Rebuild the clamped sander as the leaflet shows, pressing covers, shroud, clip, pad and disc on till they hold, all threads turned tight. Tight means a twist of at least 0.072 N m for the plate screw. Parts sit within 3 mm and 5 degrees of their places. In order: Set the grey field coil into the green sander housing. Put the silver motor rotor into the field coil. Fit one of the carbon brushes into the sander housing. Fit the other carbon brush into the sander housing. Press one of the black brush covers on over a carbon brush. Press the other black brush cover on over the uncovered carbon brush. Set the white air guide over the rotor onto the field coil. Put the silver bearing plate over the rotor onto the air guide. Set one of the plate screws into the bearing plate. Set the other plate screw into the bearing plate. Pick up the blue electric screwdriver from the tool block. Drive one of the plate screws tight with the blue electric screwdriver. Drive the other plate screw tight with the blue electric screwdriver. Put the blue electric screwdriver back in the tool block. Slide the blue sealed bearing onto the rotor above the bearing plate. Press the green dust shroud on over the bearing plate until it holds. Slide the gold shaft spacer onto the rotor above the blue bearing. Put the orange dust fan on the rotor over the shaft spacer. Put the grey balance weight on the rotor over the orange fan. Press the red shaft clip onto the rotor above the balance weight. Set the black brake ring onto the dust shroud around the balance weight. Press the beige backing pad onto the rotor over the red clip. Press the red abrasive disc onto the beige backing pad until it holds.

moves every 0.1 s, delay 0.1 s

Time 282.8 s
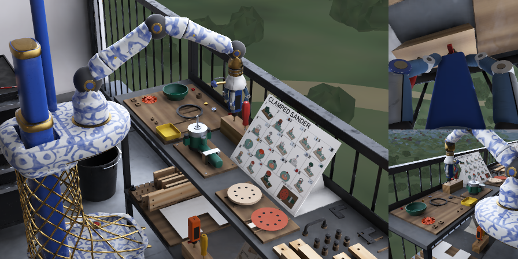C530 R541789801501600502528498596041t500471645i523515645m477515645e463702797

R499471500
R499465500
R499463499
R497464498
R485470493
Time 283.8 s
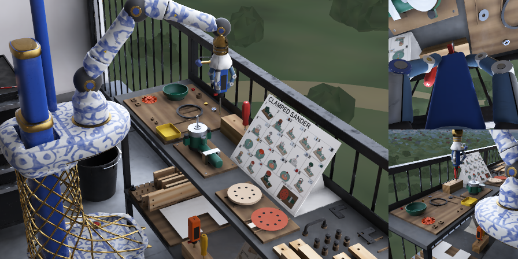C530 R523763793501600502528498596041t500471645i523515645m476515645e446683792

R449491477499500501500
R452493478499500502500
R461498482
R471504487
R485504493
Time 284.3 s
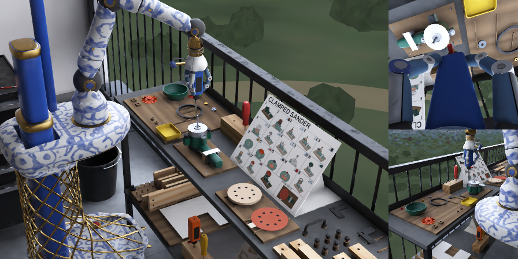C530 R500761782501600501528499596041t500471645i523515645m477515645e425671786

R495501498
Ri459473463m541471462
hold
R499500499
R499505498501500500500
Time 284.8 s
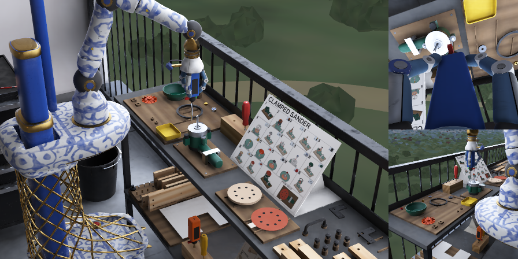C530 R497762781500600501528499596041t500470645i523515645m476515645e422670785

R499509497503500499500
R499509497
R499506498
R499505500
R500504501
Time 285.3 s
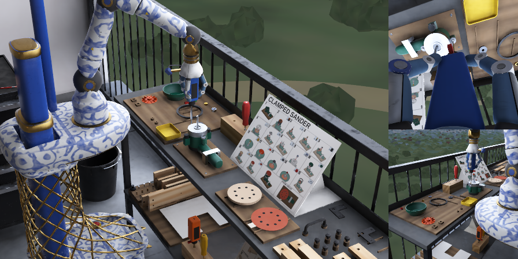C530 R497766780501600503528497596041t500470645i523515645m476515645e423670784

R500502500
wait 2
R500500500
R500502500
R500503500t500539475i460472464
R500504500
R500505500500501500500
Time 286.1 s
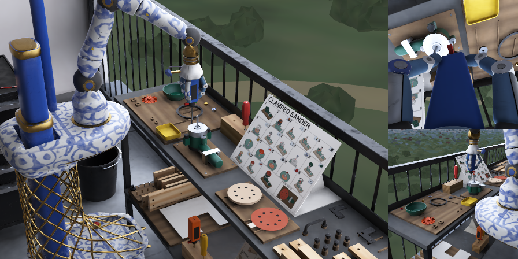C530 R497767780501600504528496596041t500470645i523515644m476515645e423670784

Rt500538476
R500505500
hold
R500506500
R500505500500501501500
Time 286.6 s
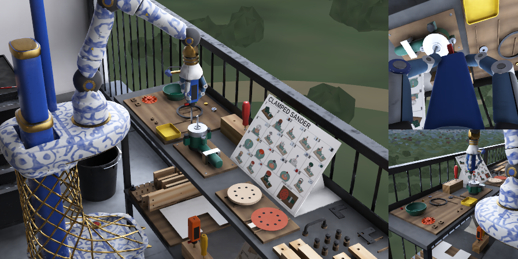C530 R497768780501600504529496596041t500470645i523514644m477515644e423670784

R500505500
Rt500539476i460473465m540471463
hold
R500506500
hold
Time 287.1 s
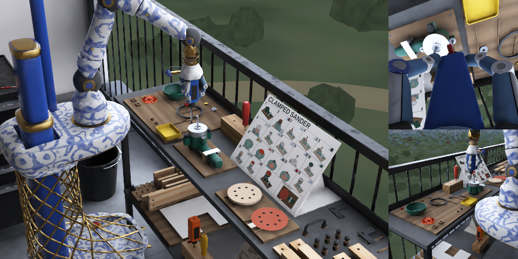C530 R497768780501600504530496595041t500470645i523514644m476514644e424671784

hold
R500505500500501500500
hold
R500505500
hold
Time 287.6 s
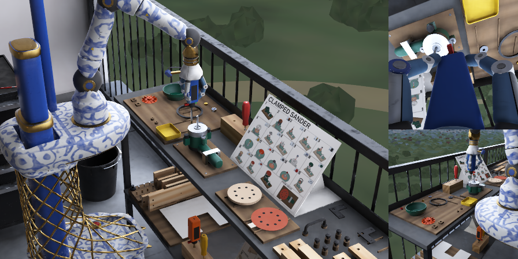C530 R497768780501600504531496595041t500470645i523514644m476514644e424671784

R500505501
hold
hold
R500505500t500539477i461473466
R500504500
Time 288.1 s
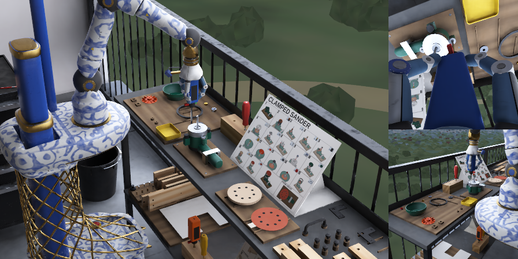C530 R497768780501600504531496595041t500470645i523514644m476514644e424671784

R500503500
R500502500500501501500
hold
hold
hold
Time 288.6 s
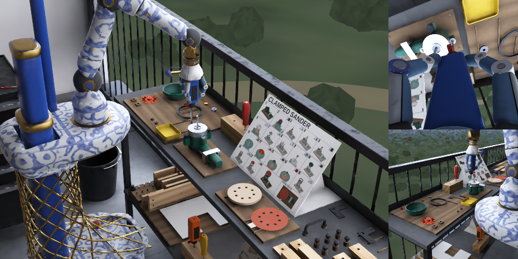C530 R497768780501600504531496595041t500470645i523514644m476514644e424671784

hold
R500502500500501500500
hold
hold
Rt500539476m539470463
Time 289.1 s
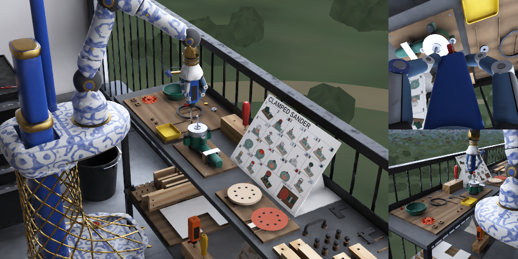C530 R497768780501600504532496595041t500470645i523514644m476514644e424671784

hold
hold
R500502500499501500500
hold
hold
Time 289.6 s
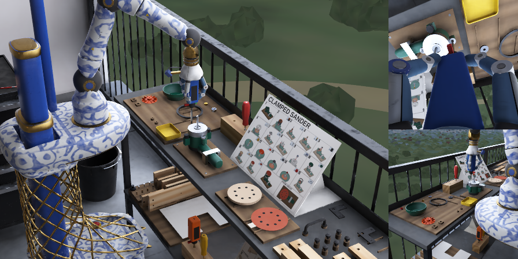C530 R497768780501600504533496594041t500470645i523514644m476514644e424671785

Ri462472467
hold
R500502500500501500500
hold
hold
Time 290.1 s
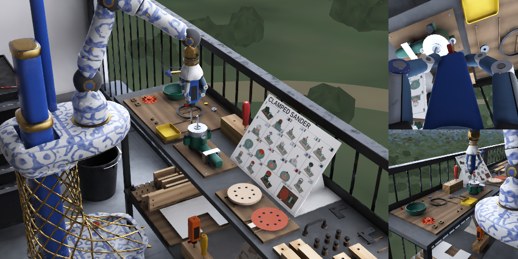C530 R497768780501600504533496594041t500470645i523514644m476514644e424671785

hold
hold
hold
R499502500500501500500
hold
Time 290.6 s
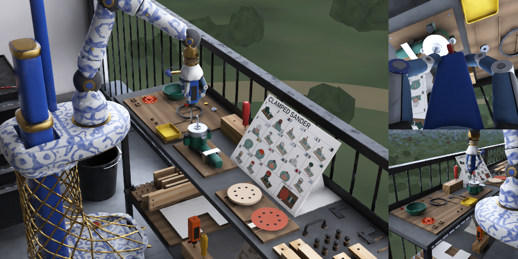C530 R497768780501600504534496594041t500470645i523514644m476514644e424671785

hold
hold
R500502500
hold
R500502500500501501500
